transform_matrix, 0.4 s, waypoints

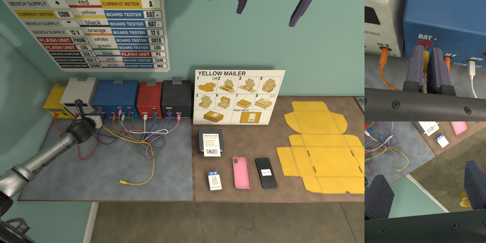R 613 25 643, 0 0 -100, 0 -100 0, 94. L 430 597 112, 77 36 -53, 42 -91 0, 9. Base. Camera 219 28 823, 43 21 -88, 43 -90 0
right matrix: 1.000 0.000 0.000 0.613 0.000 -1.000 0.000 0.025 0.000 0.000 -1.000 0.643; gripper: 0.094
left matrix: 0.484 0.424 0.765 0.430 0.227 -0.905 0.359 0.597 0.845 0.000 -0.534 0.112; gripper: 0.009
base: 0.000 0.000 0.000

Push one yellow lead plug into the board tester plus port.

left matrix: 0.480 0.431 0.764 0.448 0.229 -0.902 0.364 0.606 0.847 0.001 -0.532 0.118; gripper: 0.000
